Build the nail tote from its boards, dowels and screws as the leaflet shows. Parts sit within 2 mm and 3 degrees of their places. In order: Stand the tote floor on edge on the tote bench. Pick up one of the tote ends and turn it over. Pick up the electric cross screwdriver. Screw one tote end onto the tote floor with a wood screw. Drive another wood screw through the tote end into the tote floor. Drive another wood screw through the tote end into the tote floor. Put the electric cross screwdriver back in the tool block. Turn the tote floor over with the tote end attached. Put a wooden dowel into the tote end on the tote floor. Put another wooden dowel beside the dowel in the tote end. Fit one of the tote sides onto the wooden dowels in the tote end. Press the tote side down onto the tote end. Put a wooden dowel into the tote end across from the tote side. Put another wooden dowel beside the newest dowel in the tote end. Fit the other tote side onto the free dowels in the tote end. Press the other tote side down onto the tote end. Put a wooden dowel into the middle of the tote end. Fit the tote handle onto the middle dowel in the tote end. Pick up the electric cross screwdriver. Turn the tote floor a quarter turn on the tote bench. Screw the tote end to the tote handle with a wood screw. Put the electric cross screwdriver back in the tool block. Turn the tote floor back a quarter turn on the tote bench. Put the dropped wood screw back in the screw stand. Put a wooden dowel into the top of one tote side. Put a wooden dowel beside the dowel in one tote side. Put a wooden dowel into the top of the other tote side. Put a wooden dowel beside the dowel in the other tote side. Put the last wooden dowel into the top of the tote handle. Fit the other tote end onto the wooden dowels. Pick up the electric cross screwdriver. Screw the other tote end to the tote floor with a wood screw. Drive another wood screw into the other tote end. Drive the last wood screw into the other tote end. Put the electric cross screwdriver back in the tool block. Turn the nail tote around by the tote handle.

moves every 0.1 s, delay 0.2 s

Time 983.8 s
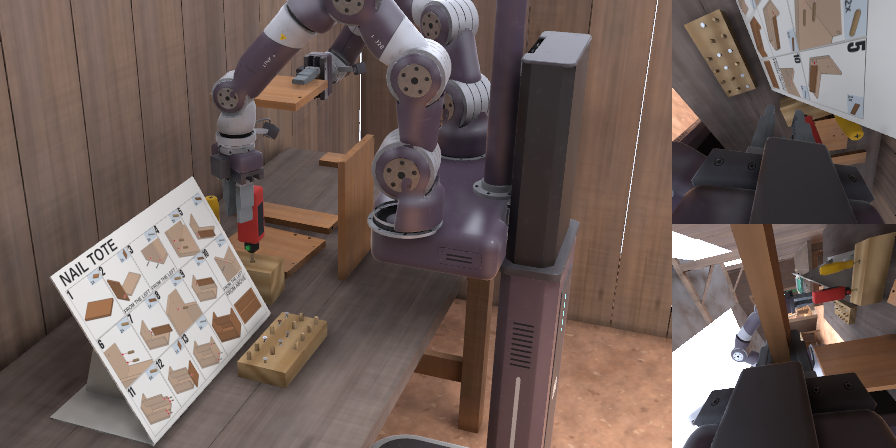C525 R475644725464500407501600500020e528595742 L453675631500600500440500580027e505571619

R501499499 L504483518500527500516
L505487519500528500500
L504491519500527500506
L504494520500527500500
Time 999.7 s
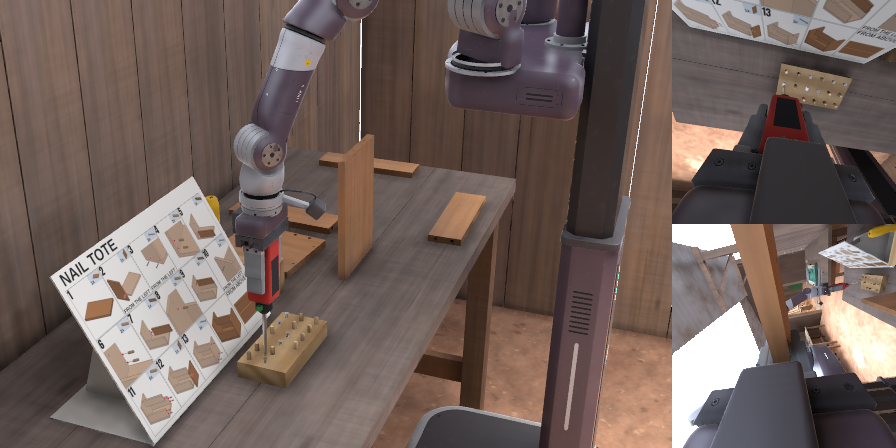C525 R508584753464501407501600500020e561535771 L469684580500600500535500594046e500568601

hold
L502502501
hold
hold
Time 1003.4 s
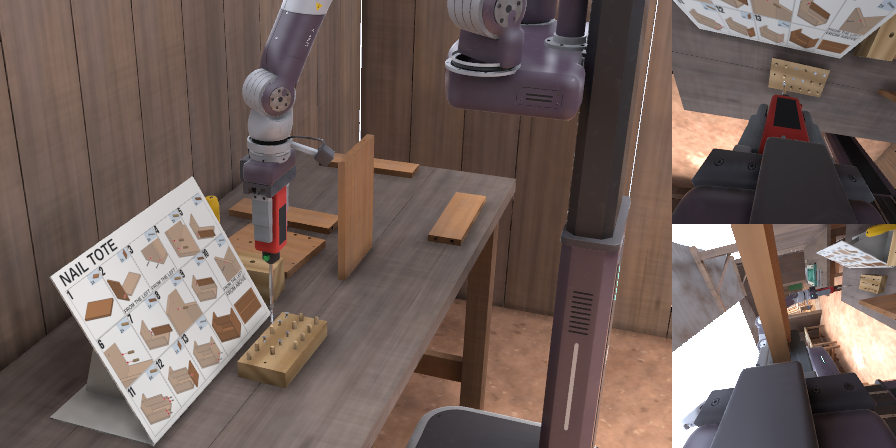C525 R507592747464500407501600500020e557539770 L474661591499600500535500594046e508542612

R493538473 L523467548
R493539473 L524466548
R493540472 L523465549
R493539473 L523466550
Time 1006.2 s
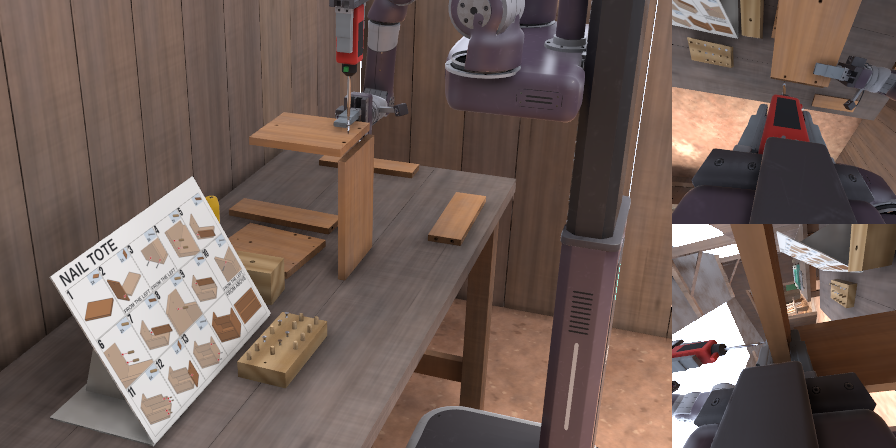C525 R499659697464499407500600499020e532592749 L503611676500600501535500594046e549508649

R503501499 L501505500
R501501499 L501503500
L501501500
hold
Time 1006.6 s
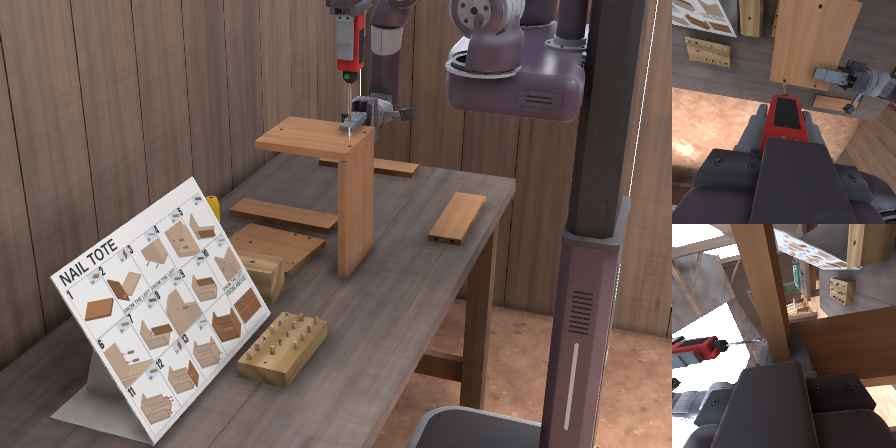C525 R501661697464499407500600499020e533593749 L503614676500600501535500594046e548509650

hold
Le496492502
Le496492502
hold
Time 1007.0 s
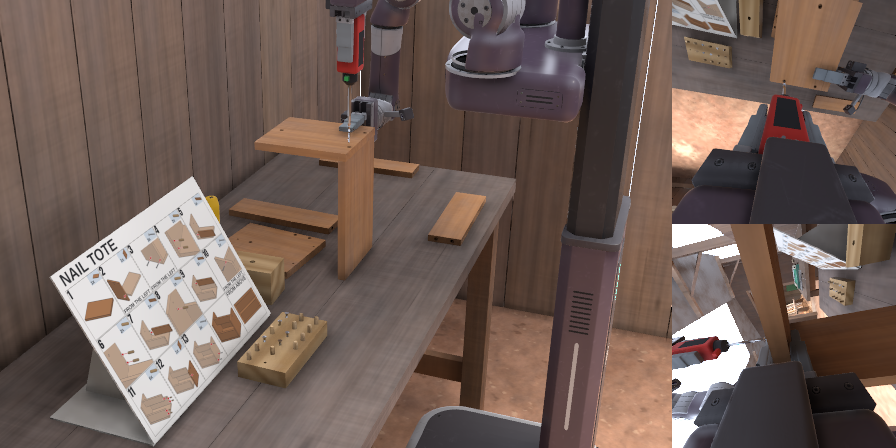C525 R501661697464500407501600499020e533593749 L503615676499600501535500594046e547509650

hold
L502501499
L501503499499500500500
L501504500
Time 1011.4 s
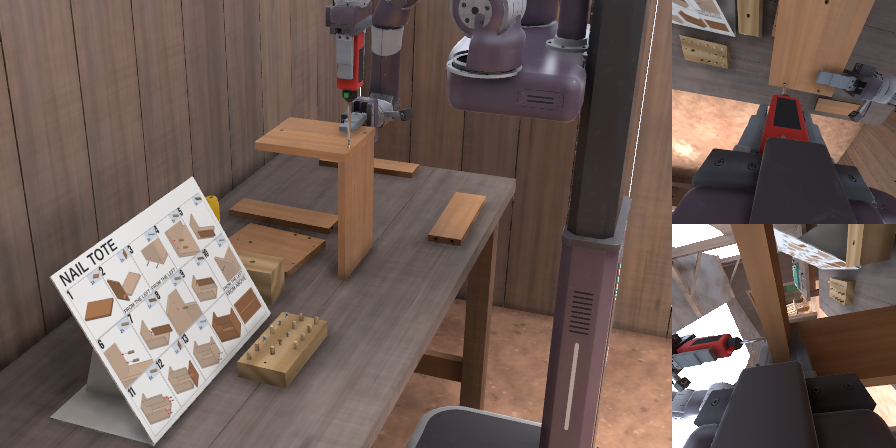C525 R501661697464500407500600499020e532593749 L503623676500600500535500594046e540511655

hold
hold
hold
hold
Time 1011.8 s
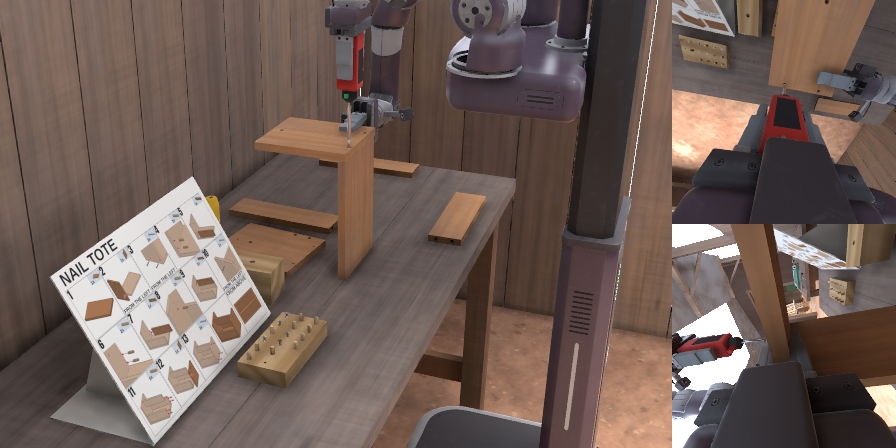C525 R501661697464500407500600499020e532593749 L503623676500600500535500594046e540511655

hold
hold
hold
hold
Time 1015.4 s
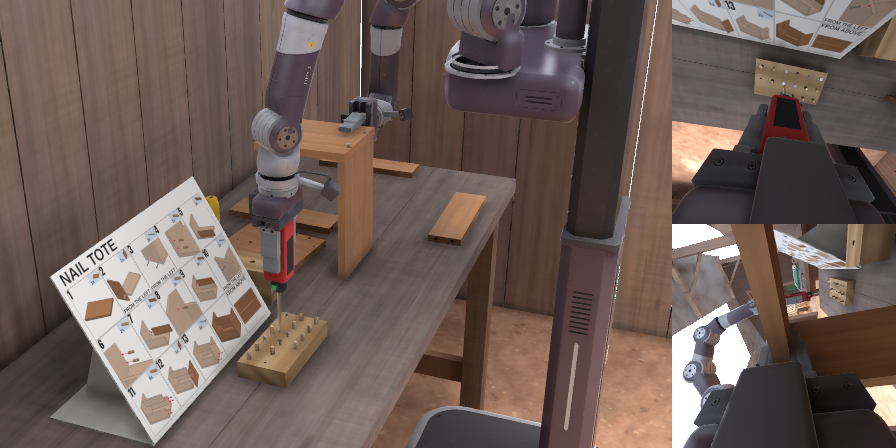C525 R501661697464500407501600499020e533593749 L474682594499600501536500593046e499560608

hold
hold
L502500501
L502502501
L502503501
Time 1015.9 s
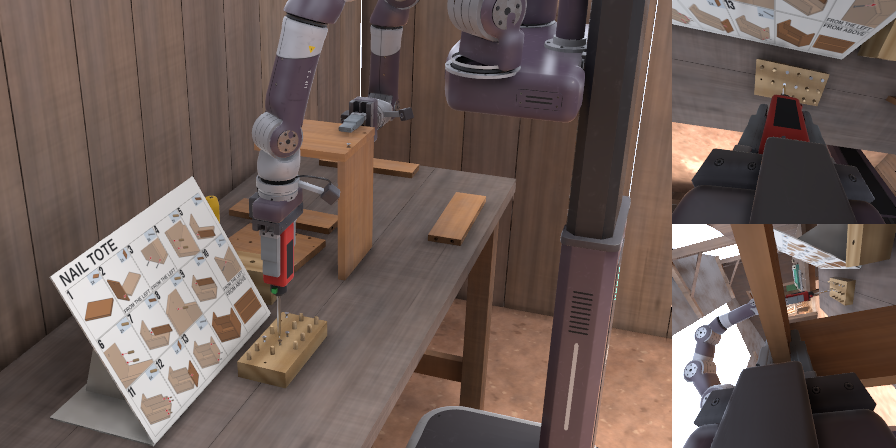C525 R501661697464500407501600499020e533593749 L474683594499600501536500593046e499561608

L502503500
L502503500
L502504501
L502505501
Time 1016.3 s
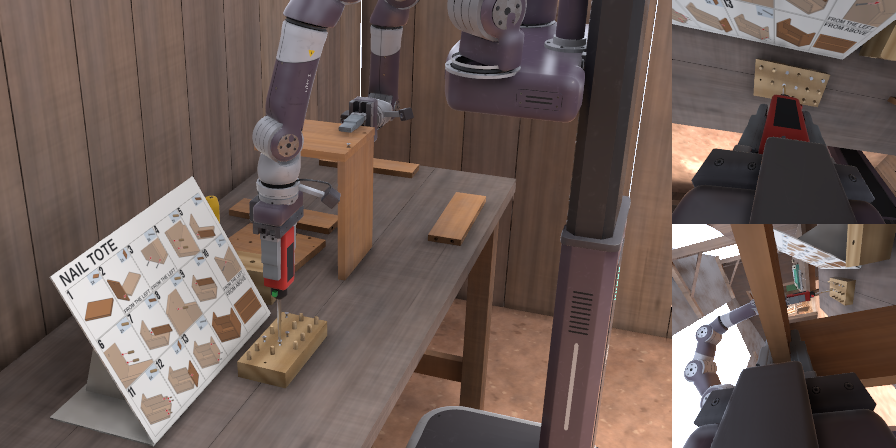C525 R501661697464500407501600499020e533593749 L474684594499600501535500593046e499562607

hold
hold
hold
hold
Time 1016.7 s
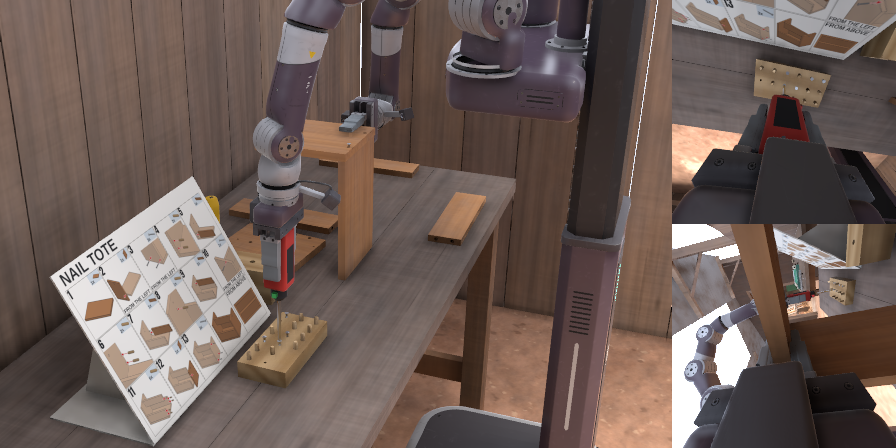C525 R501661697464499407501600499020e532593749 L474685594499600501535500594046e499563607

hold
hold
L503502501
L503500502
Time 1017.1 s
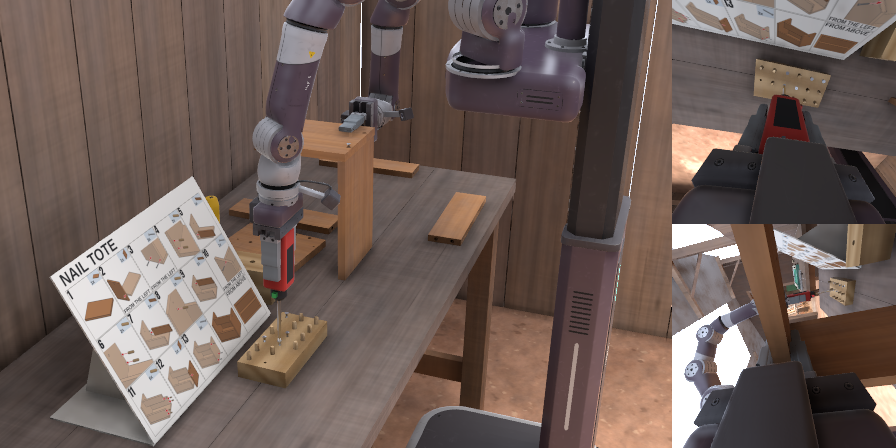C525 R501661697464499407501600499020e532593749 L474685594499600501535500594046e499563607

L503496502
L502491501
L502485501
L502482501
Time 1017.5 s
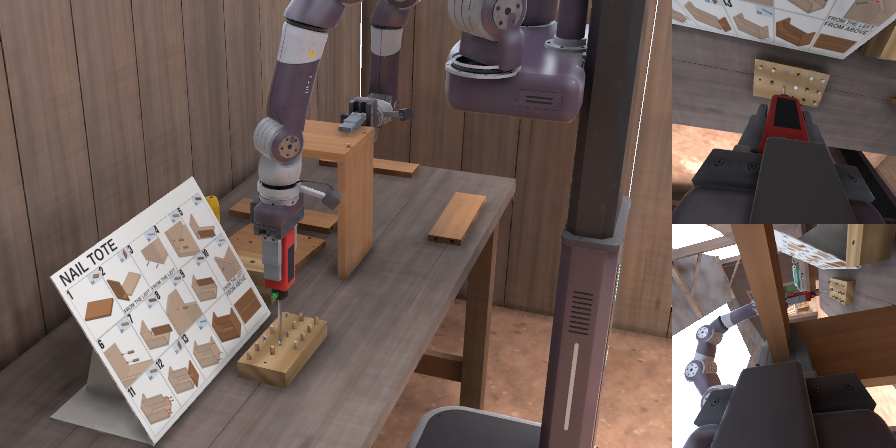C525 R501661697464500407501600499020e533593749 L474684594499600501536500593046e499561608

L502478501
L501474500
L501470500
L501471500
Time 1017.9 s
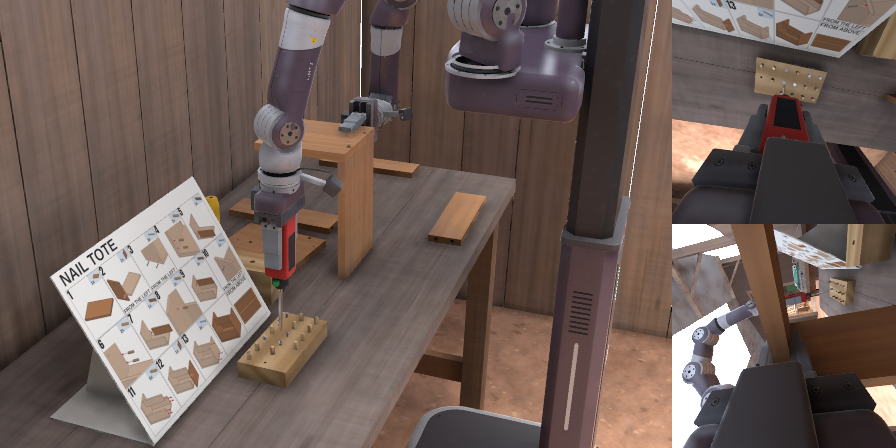C525 R501661697464500407501600499020e533593749 L475677594499600501536500593046e501554609

L501481501
L501492501
hold
L501498500
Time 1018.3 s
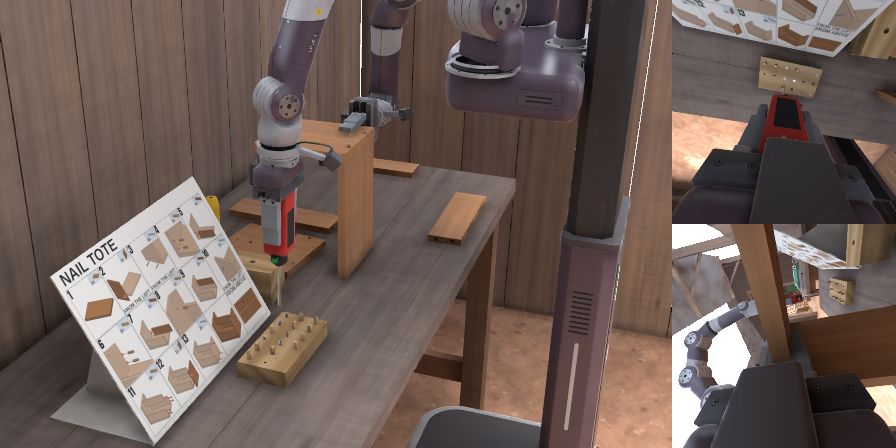C525 R501661697464500407501600499020e533593749 L475668594499600501536500593046e503548610

hold
L502502501
L501508501
L501516500
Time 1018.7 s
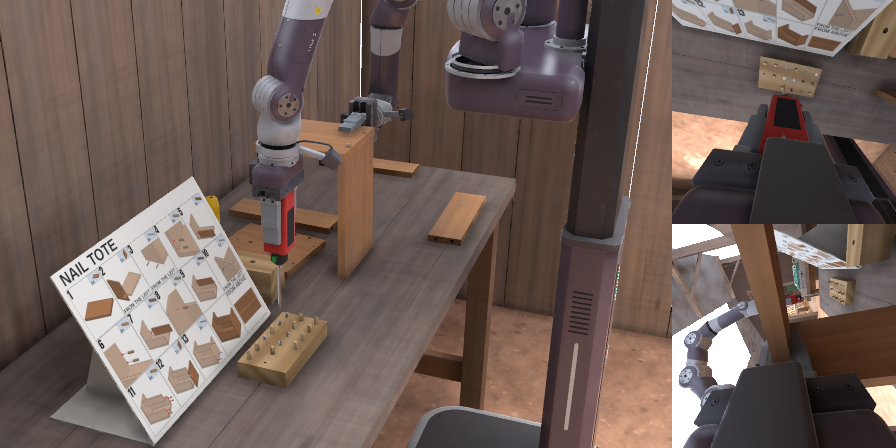C525 R501661697464500407501600499020e533593749 L474668594499600501536500593046e503548610

L501522500
L501523500499500500500
L501520501
L502513501
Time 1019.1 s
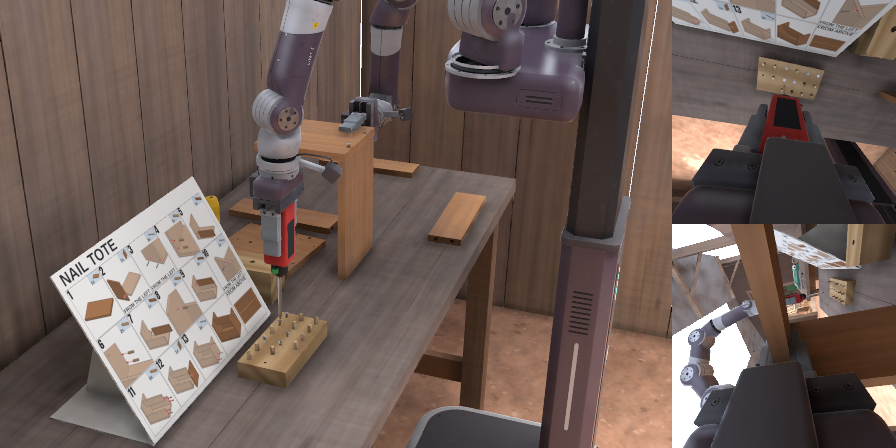C525 R501661697464500407501600499020e533593749 L474676594499600501535499593046e500556608

L501506501
hold
hold
L502498500
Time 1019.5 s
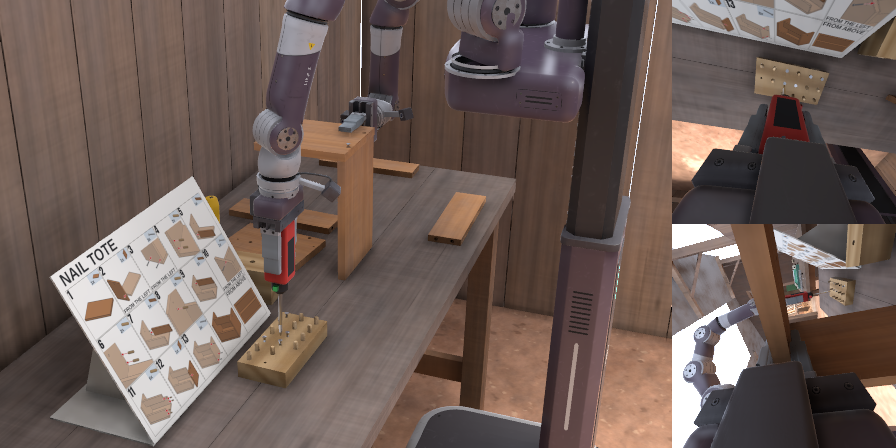C525 R501661697464500407501600499020e533593749 L474682594499600500536500593046e499560608

L502498500
hold
hold
L501500501
L500502502
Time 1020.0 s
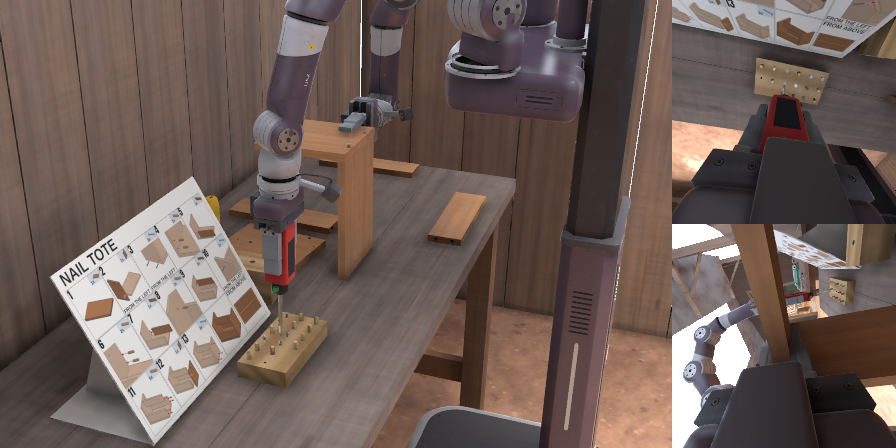C525 R501661697464500407501600499020e533593749 L474682594499600500536500593046e499560608

L501504502
L501504501
L501504501
L501504501
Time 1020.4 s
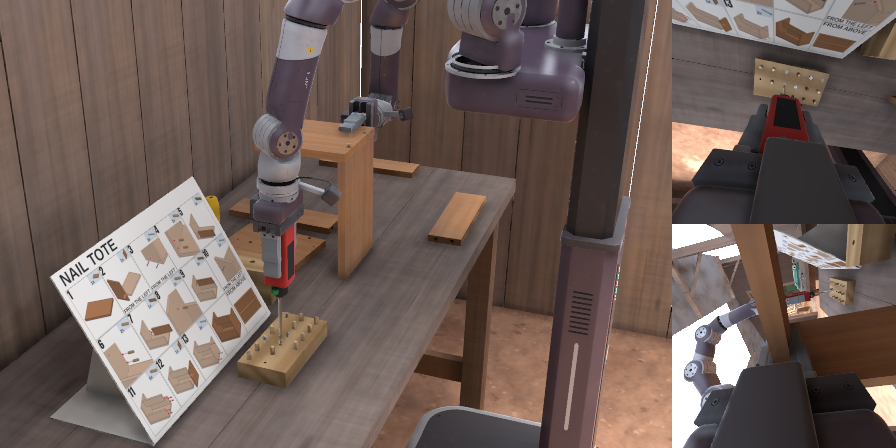C525 R501661697464500407501600499020e533593749 L474684594499600500536500593046e499562608

hold
L502502501
hold
hold
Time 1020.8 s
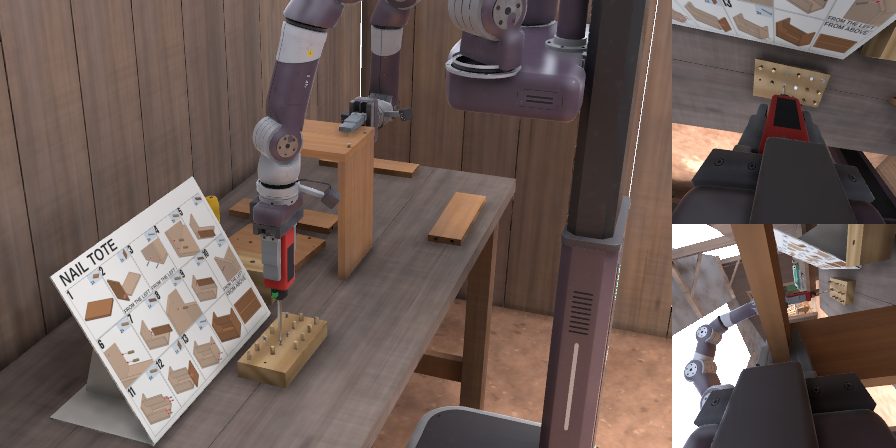C525 R501661697464500407501600499020e532593749 L474685594499600500535501594046e498563608

L502502501
hold
hold
L502501501
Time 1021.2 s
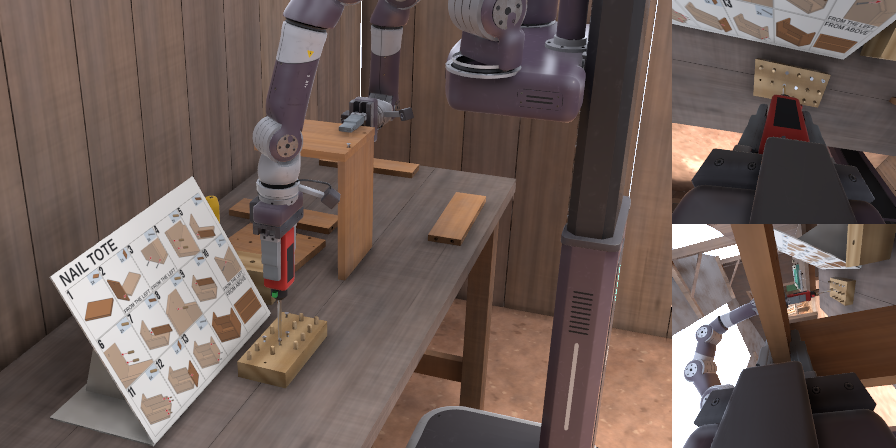C525 R501661697464500407501600499020e532593749 L474685594499600500536501593046e498563608

L502499501
L501495500
L501490500
L501485500
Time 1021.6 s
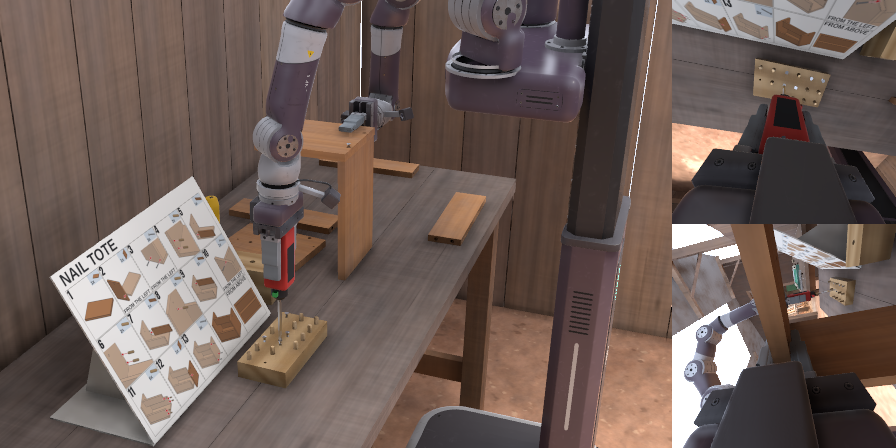C525 R501661697464500407501600499020e533593749 L474684594499600500536500593046e499562608

L502483501
L502478501
L501473501
L500470500
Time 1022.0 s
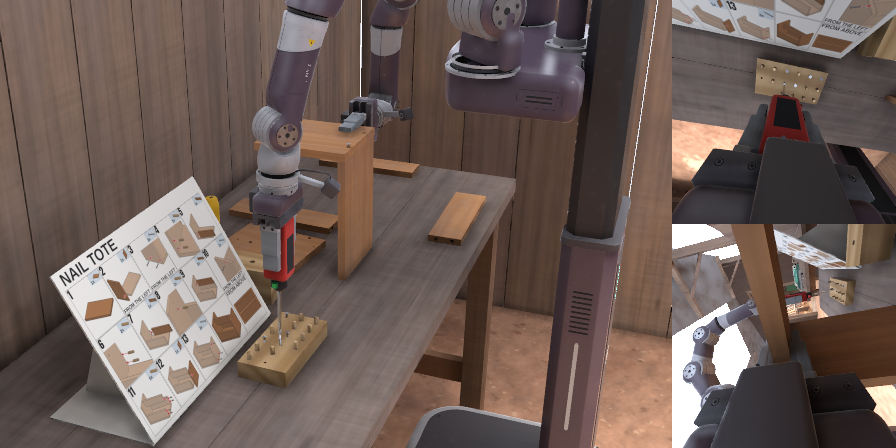C525 R501661697464499407501600499020e533593749 L474678594499600500536500593046e500557609

L501471500
L502481500
L501491501
hold
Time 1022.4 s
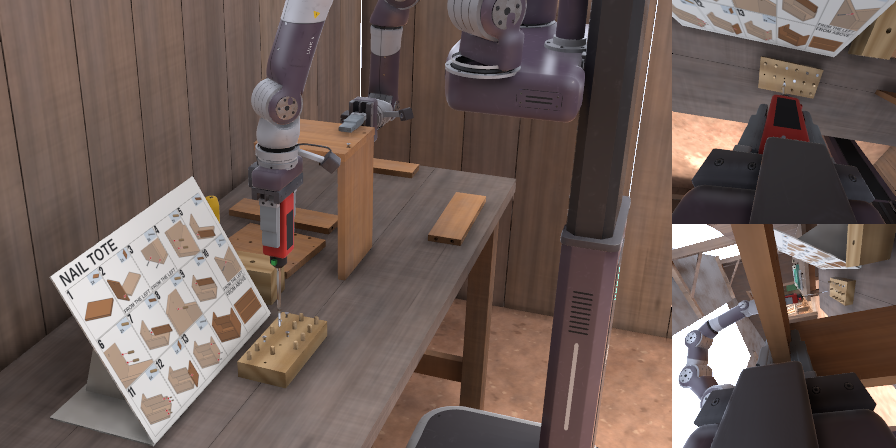C525 R501661697464499407501600499020e532593749 L474668594499600500536500593046e503548610

hold
hold
L502498500
L502497501
L504494506
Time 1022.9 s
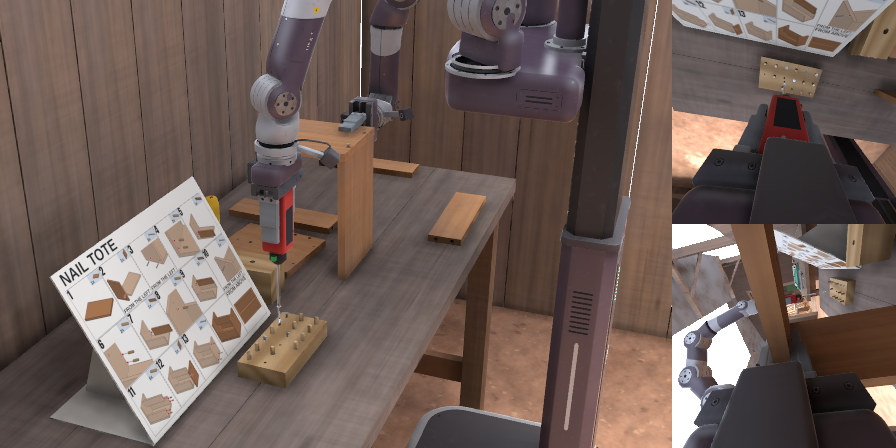C525 R501661697464499407501600499020e533593749 L474668594499600500536500593046e503548610

L506488513
L509479524
L512471533
L515466541
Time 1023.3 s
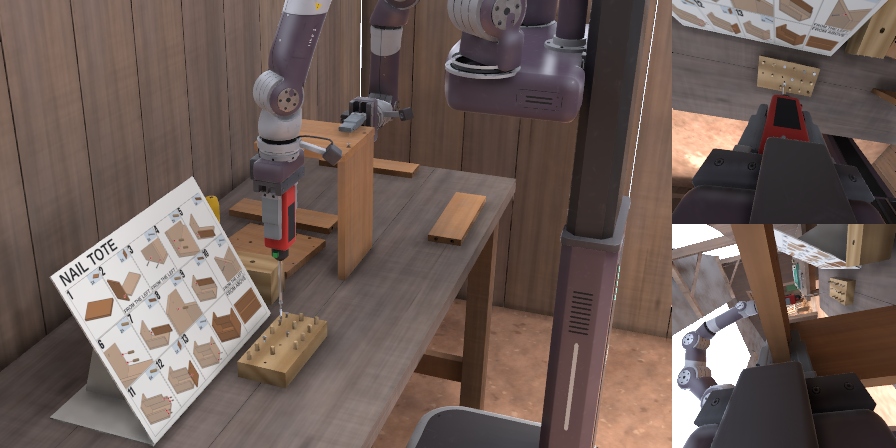C525 R501661697464500407501600499020e533593749 L475665598499600500536501593046e505543614

L516464544
L517461546
L518461545
L519462545
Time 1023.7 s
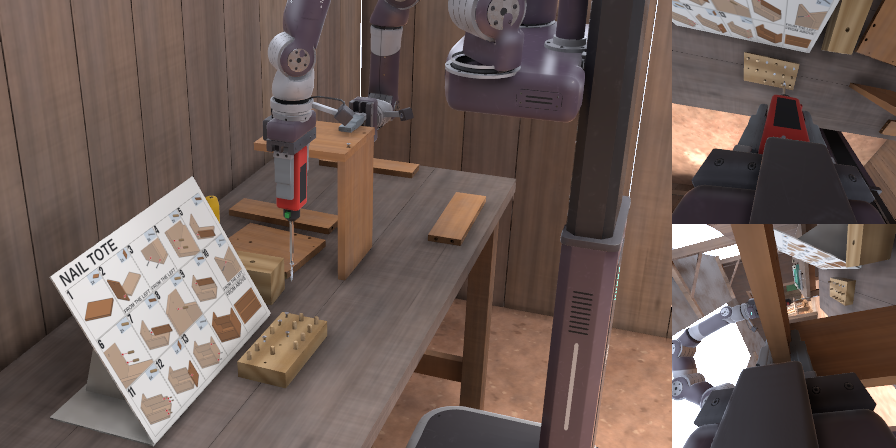C525 R501661697464499407501600499020e532593749 L480651614499600499535501593046e513529627

L519463545
L519463545
L519464545
L520465546501500499500
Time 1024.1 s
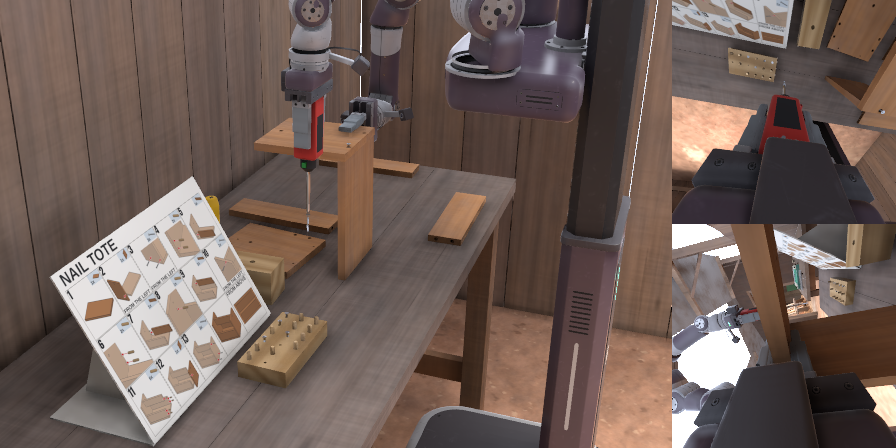C525 R501661697464499407501600499020e532593749 L487636633499600499536502593046e526517639

L521466546
L521467546
L521469548502500499500
L521472550
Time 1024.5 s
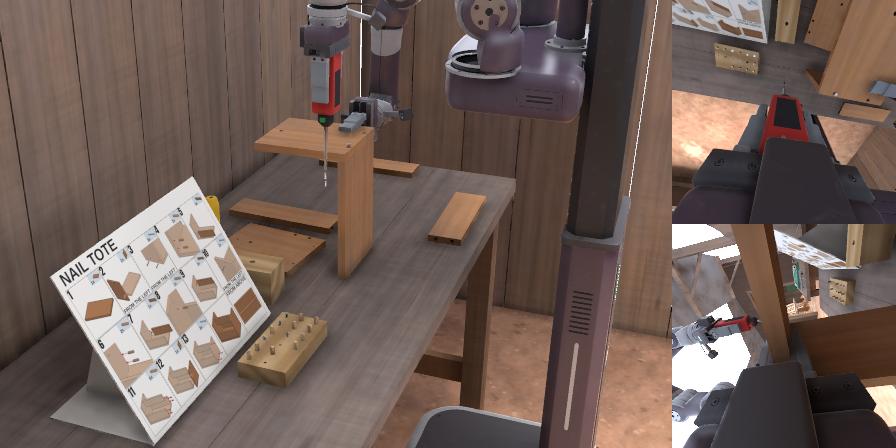C525 R501661697464499407501600499020e532593749 L495622651499600498535502593046e541510646

L522474551
L522478552
L521482554
L519486553
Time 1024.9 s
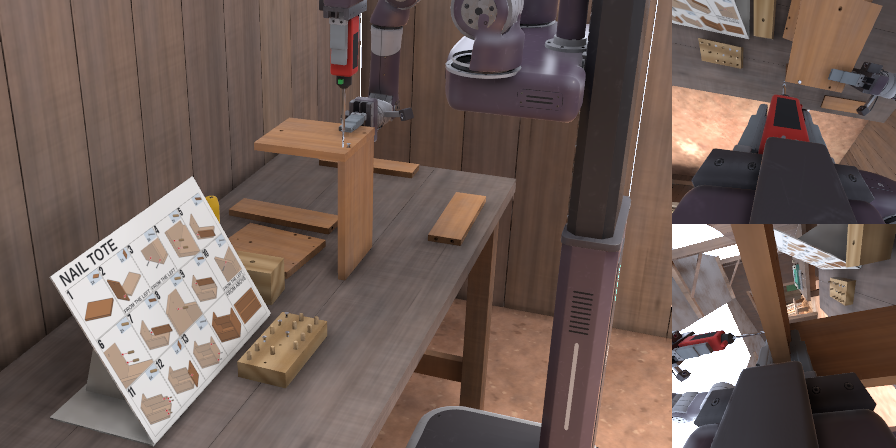C525 R501661697464499407501600499020e532593749 L503611672499600499535502594046e550507649

L518491549501500498500
L514500538
L510507527
L506513513
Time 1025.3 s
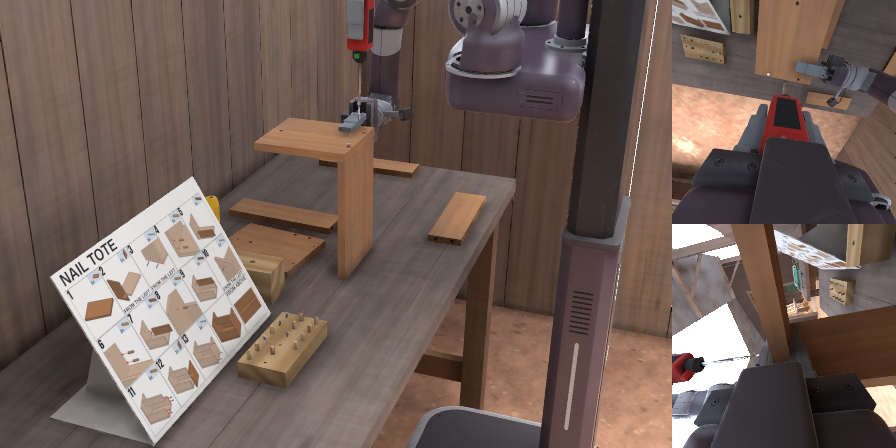C525 R501661697464499407501600499020e532593749 L509607692500600499535501594046e548507655

L503515505
L501512500
L501507500
L501502500
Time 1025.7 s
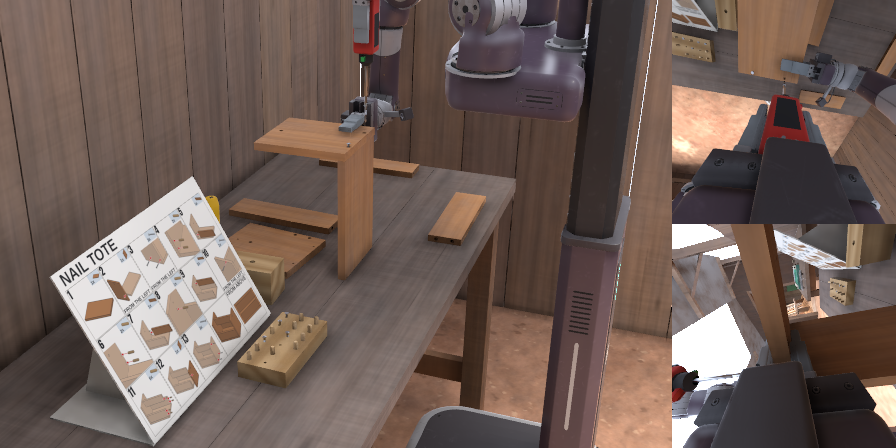C525 R501661697464499407501600499020e532593749 L511613697501600499535500594046e546509659

hold
L501498500
hold
L501499500
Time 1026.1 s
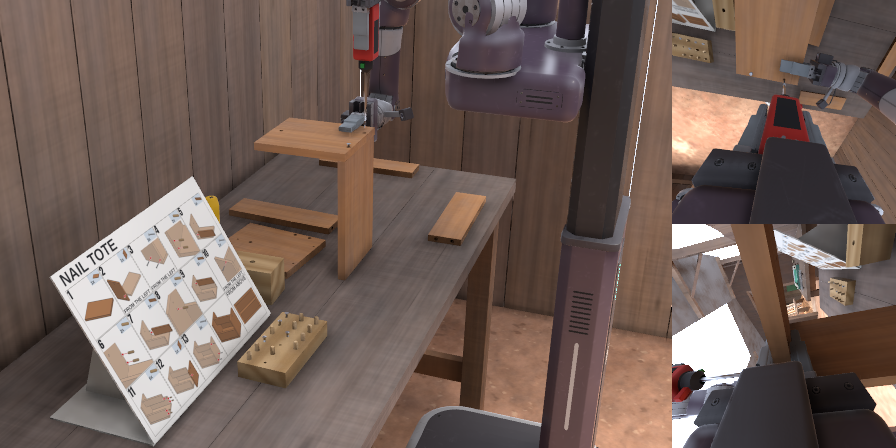C525 R501661697464499407501600499020e532593749 L511614697501600499535500594046e545510660

L500501500
L500503500
L500503500
L501504499
L501504499
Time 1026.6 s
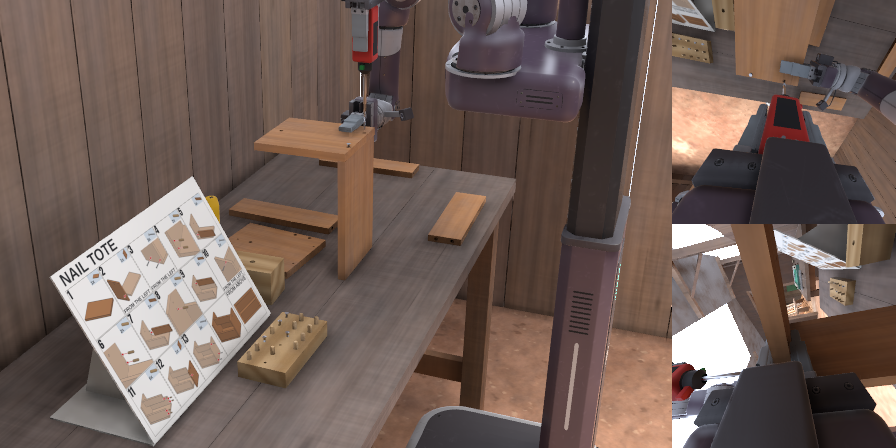C525 R501661697464499407501600499020e532593749 L510616697501600499535500594046e544510661

L501503500
hold
hold
hold
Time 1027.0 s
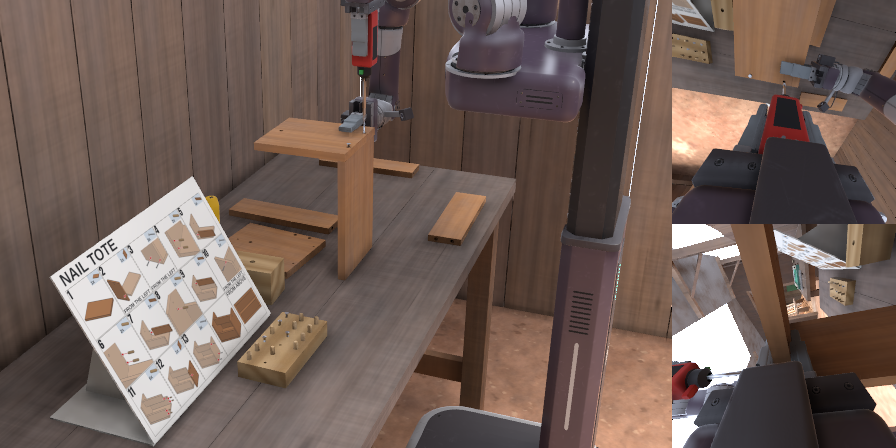C525 R501661697464499407501600499020e532593749 L510618697501600499535500594046e543511662

L502502499
L502506499
L501508500
L501508500
L501507500
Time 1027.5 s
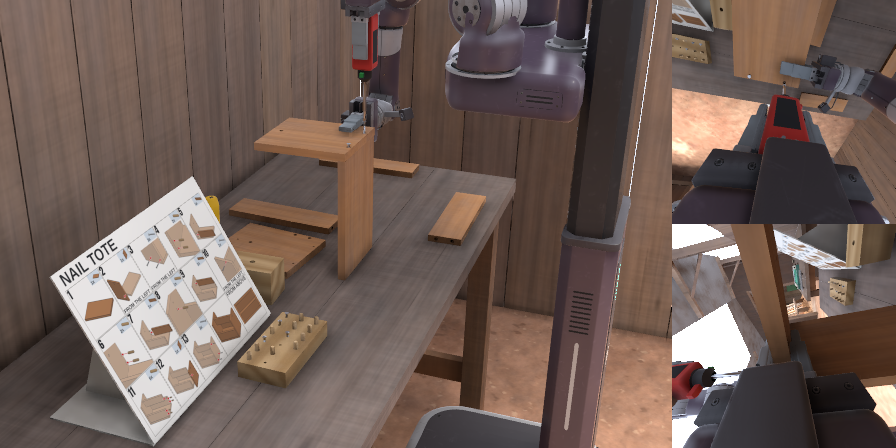C525 R501661697464499407501600499020e532593749 L510620697501600499535500594046e542512663

L502506499
hold
hold
hold
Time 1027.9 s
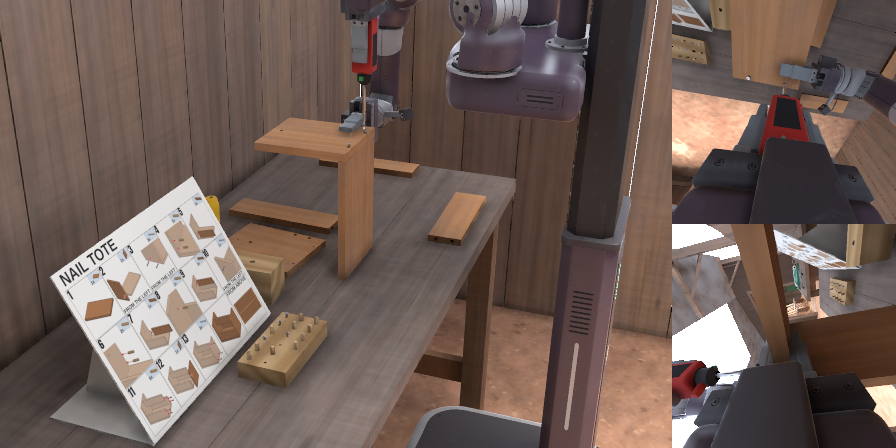C525 R501661697464499407501600499020e532594749 L511622697501600499535501594046e541512664

hold
hold
hold
hold
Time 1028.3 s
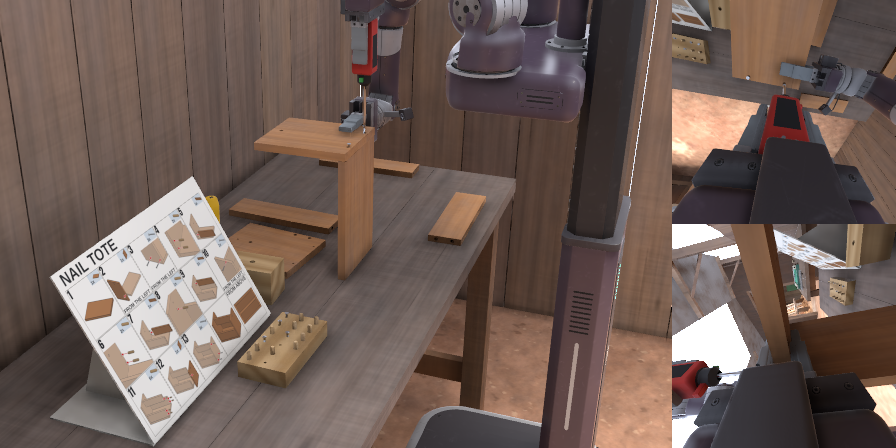C525 R501661697464499407501600499020e532593749 L510622697501600499535500594046e541512664

L501505500
L501506500
L501507499
L501508499
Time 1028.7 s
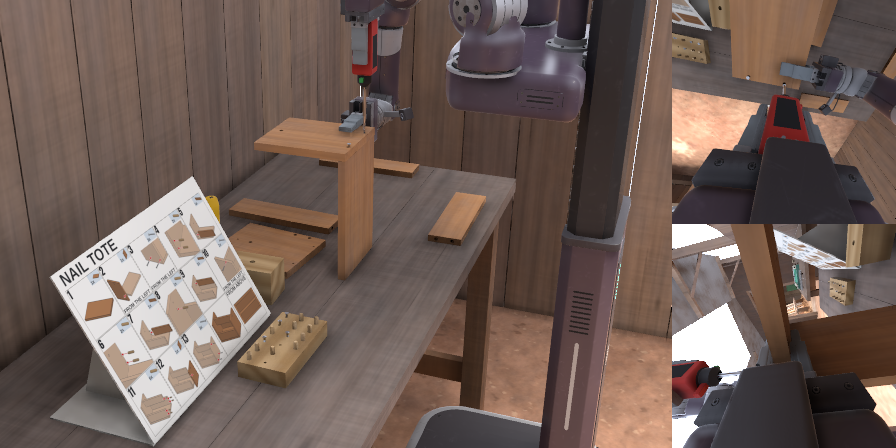C525 R501661697464499407501600499020e532594749 L510622697501600499535501594046e541512664

hold
L501508500
L501508500
L501508500
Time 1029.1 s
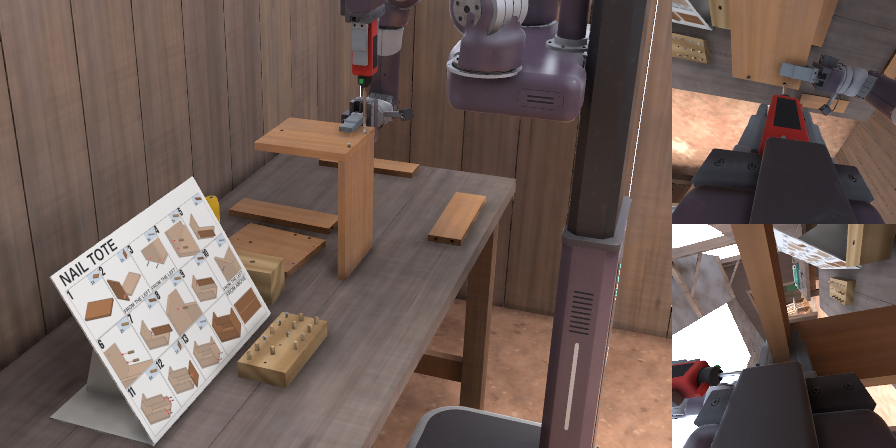C525 R501661697464499407501600499020e532594749 L510622697501600499535501594046e541512664

L501508499
L501508499
hold
L501508500
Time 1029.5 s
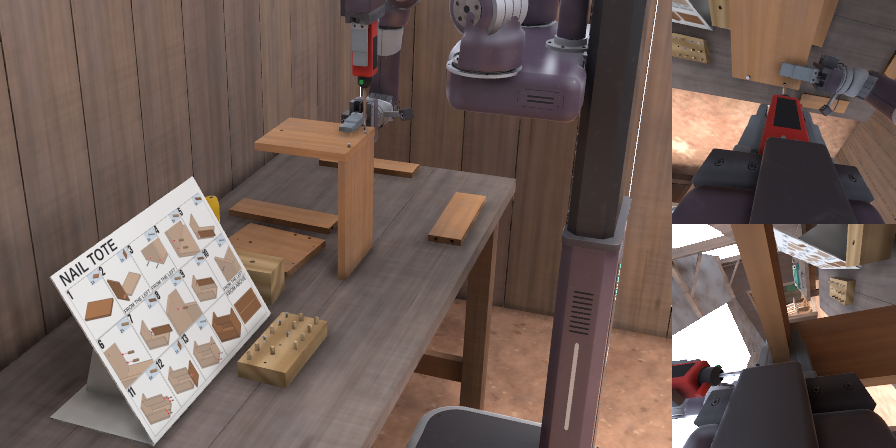C525 R501661697464499407501600499020e532594749 L511623697501600499535501594046e541513664

L500508500
L500508500
L501508499
L501508499501501501500
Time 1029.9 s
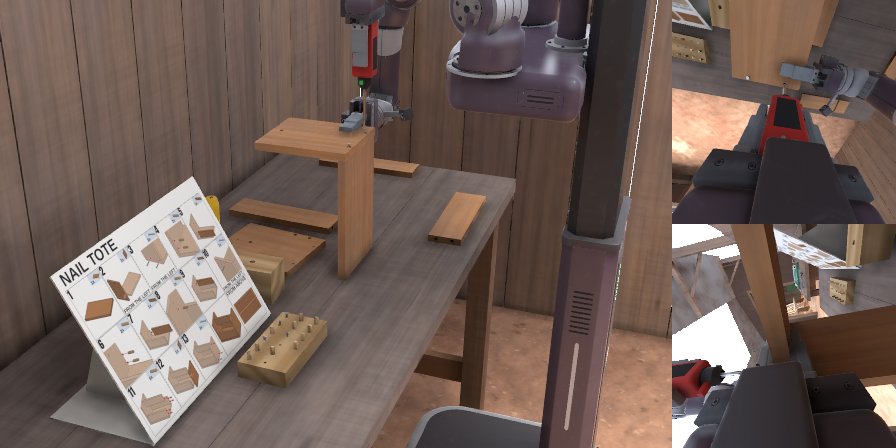C525 R501661697464499407501600499020e532594749 L510623697501600499535501594046e540513665

L501508500
L501508500
hold
L500508500
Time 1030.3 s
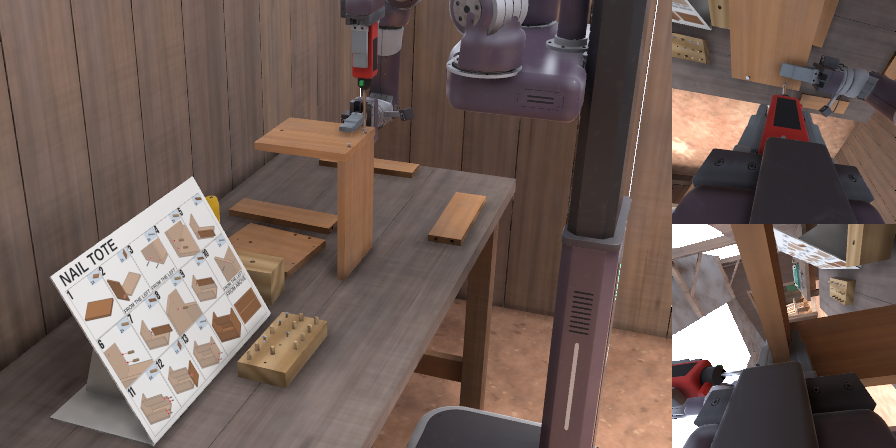C525 R501661697464499407501600499020e532594749 L511623697501600499534501594046e541513665

L500508500
L501508500
L501508499
L501508499
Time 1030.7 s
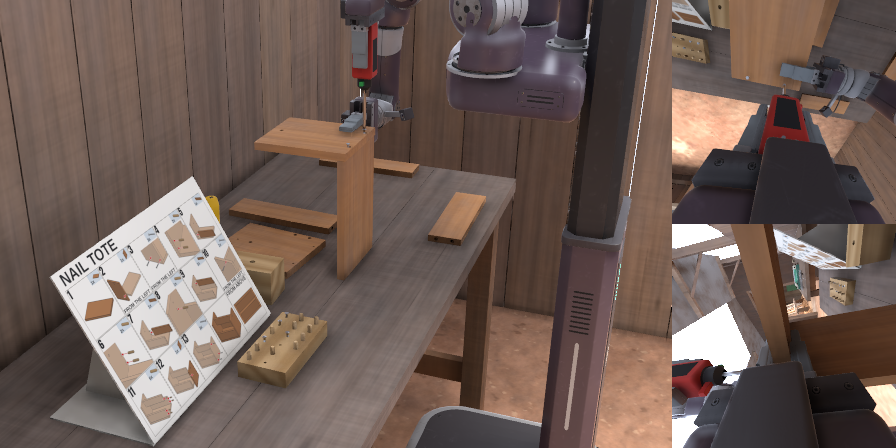C525 R501661697464499407501600499020e532594749 L510624697501600499534501594046e540513665

hold
L501509500
hold
hold
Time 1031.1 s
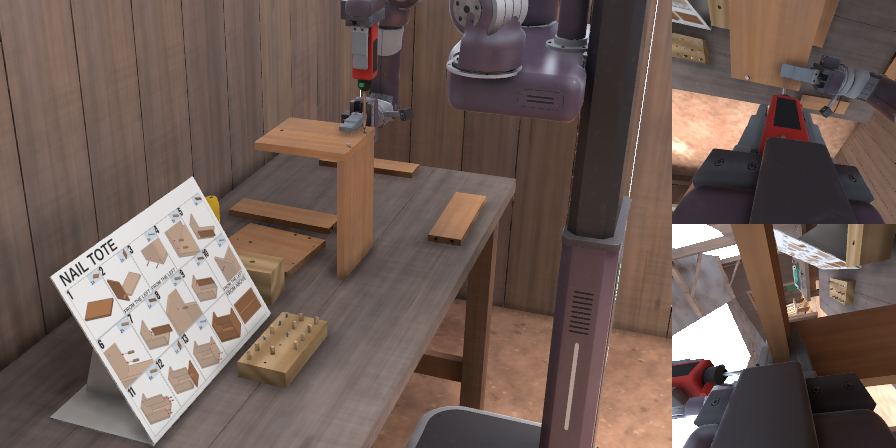C525 R501661697464499407501600499020e532594749 L511624697501600499534501594046e540513665

hold
hold
L500508499
L500509499
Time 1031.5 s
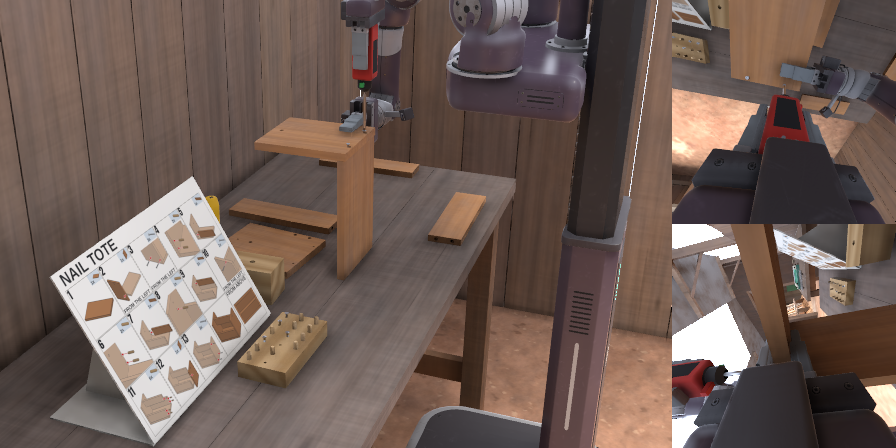C525 R501661697464500407501600499020e532593749 L511624697501600499534501594046e540513665

hold
hold
L501508500
L501508500
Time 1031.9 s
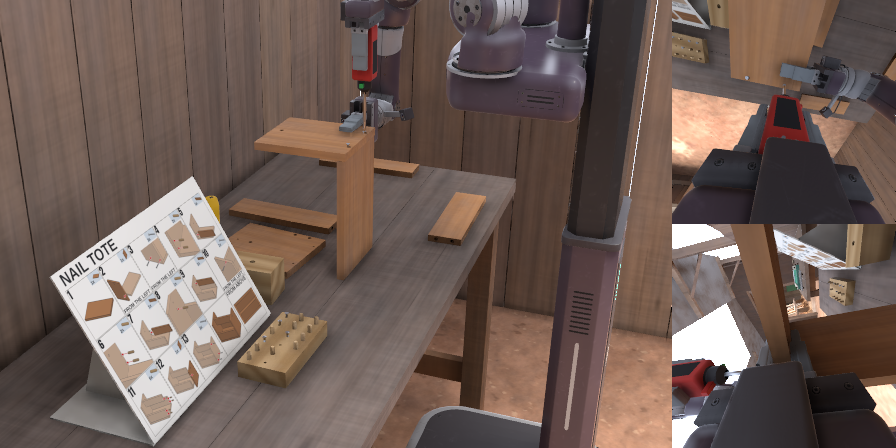C525 R501661697464499407501600499020e532594749 L510625697501600499534501594046e540513665

L501509500
hold
hold
hold
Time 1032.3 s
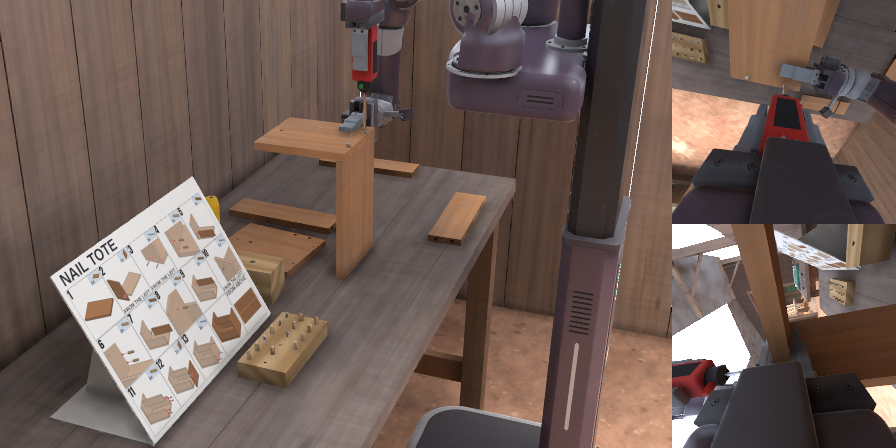C525 R501661697464499407501600499020e532594749 L510625697501600499534501594046e540514666

hold
hold
L501508499
L501509499
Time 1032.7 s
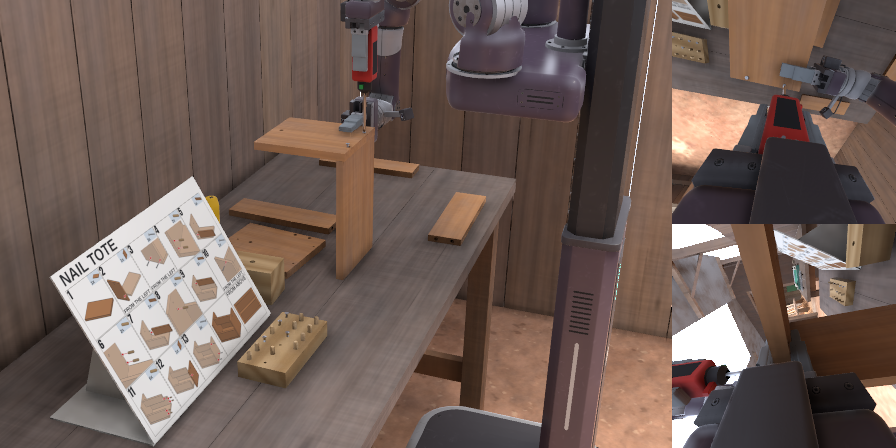C525 R501661697464499407501600499020e532594749 L510625697501600499534501594046e540514666

hold
hold
hold
hold
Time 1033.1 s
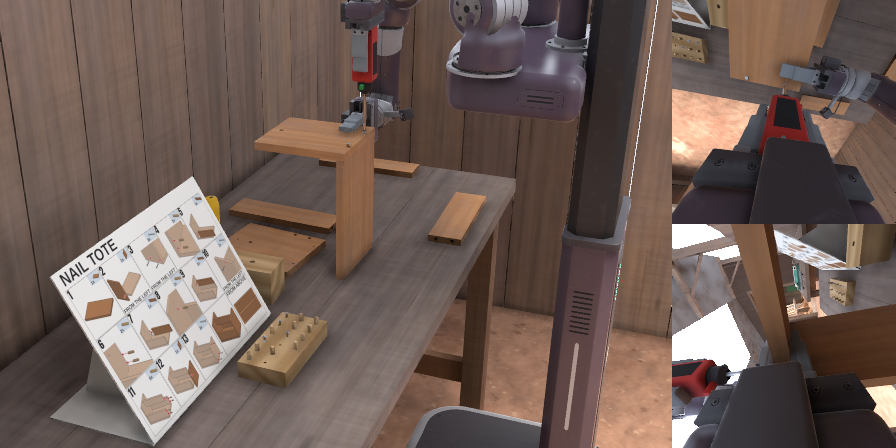C525 R501661697464499407501600499020e532594749 L510625697501600499534501594046e540514666

hold
hold
L501508500
hold
